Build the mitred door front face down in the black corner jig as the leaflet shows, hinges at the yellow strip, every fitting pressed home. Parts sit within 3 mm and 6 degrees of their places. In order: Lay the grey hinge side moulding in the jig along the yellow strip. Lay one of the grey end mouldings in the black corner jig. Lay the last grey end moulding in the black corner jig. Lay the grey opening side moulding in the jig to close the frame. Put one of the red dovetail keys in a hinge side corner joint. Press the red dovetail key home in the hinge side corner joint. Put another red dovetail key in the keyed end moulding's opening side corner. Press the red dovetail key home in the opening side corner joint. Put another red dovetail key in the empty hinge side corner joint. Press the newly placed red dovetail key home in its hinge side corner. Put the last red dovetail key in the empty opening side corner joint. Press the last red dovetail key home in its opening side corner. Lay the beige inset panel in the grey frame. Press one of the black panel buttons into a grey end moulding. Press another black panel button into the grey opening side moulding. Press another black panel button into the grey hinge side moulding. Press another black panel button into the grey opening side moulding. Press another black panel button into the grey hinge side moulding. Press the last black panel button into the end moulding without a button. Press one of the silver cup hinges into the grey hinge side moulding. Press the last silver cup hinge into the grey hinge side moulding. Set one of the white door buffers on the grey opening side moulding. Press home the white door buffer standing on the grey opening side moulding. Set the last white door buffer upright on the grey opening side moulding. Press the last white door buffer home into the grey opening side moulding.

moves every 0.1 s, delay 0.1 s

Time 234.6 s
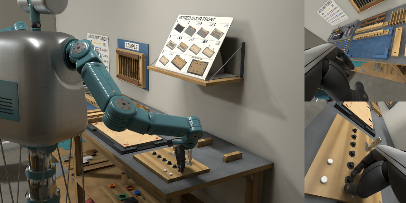C514 R526654607500600500483500599008t515530624i515563626m506544574e471585561 L346579768500600500482500402021t516478606i517428608m507456574e274554724

Rt500504500i501495500
Rt500504500i501494500
Rt500504500i501494500
Rt500502499i500496499
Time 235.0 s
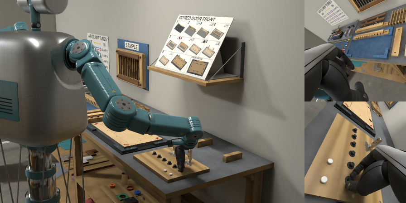C514 R526654607500600500483500599002t515534624i516559626m506544574e471585561 L346579768500600500482500402021t516478606i517428608m507456574e274554724

Rt500507498i501492497m500500498
Rt501512496i502488495m500500497
R500494500t501514496i502487495m500500497
R500483500t501514495i502487495m500500497
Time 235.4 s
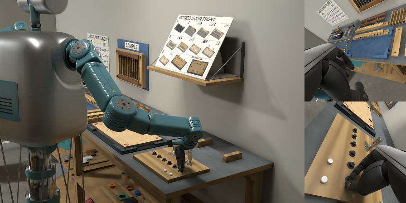C514 R526654607500600500483500599001t515534624i516557626m506544573e471585561 L346579768500600500482500402021t516478606i517428608m507456574e274554724

R497475505m500500497
R493475514m500500497e498488491
R486480527500501500500t502513496m500500497
R480486541500503500500
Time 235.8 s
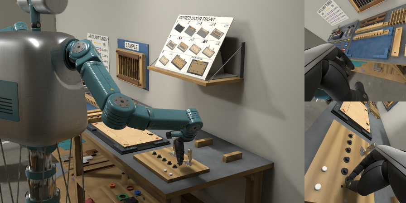C514 R524646610500600500483500599000t514535624i516557625m506544569e470582558 L346579768500600500482500402021t516478606i517428608m507456574e274554724

R475492550500503500500m500500497
R473496553500503500500
R473498553501503500500
R474499553501503500500m500500497
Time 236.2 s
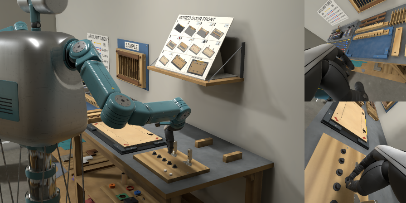C514 R515642629500600498487502599000t515535624i516557625m506544566e470582558 L346579768500600500482500402021t516478606i517428608m507456574e274554724

R473500553501503500500
R473500554501504500500
R473500554501504501500
R474500553501503501500
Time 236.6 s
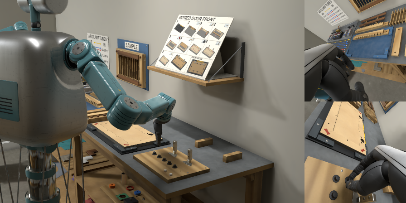C514 R503642651500600499492501600000t515535624i516557625m507544564e475586565 L346579768500600500482500402021t516478606i517428608m507456574e274554724

R474503552501503500500
R474506551501503500500e500532540
R476509548500503500500
R479510542500503500500
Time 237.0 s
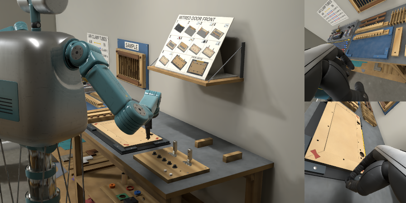C514 R492643673500600499496501600000t515535624i516557625m507544563e479596580 L346579768500600500482500402021t516478606i517428608m507456574e274554724

R484511531
R490514519501501500500t503514496m500501499
R495513509
R498507503
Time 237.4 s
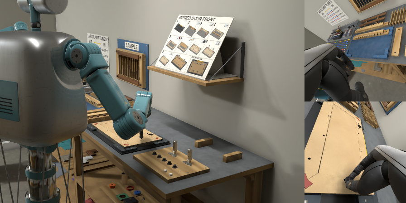C514 R485648687500600499499501600000t515535624i516557625m507544563e476605592 L346579768500600500482500402021t516478606i517428608m507456574e274554724

R500502501
hold
hold
R501498501500500501500
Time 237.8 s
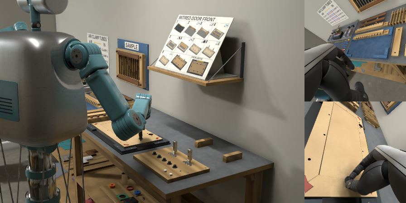C514 R485650687500600500500500600001t515535624i516557625m507545563e475606593 L346579768500600500482500402021t516478606i517428608m507456574e274554724

R502497501500500503500
R502499501
hold
R500504500
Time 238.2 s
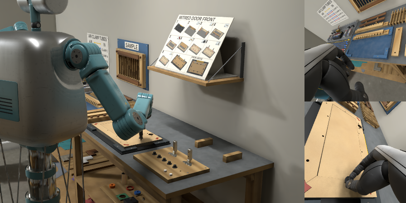C514 R485649688498600500500500600001t515535624i516557625m507545563e476605594 L346579768500600500482500402021t516478606i517428608m507456574e274554724

R500507500
R500507500
R500506500
R500507500
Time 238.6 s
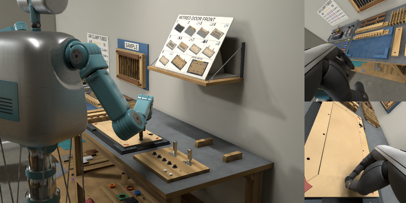C514 R485651688497600500500500600001t515535624i516557625m507545563e476606594 L346579768500600500482500402021t516478606i517428608m507456574e274554724

R499509499
hold
hold
R500507499
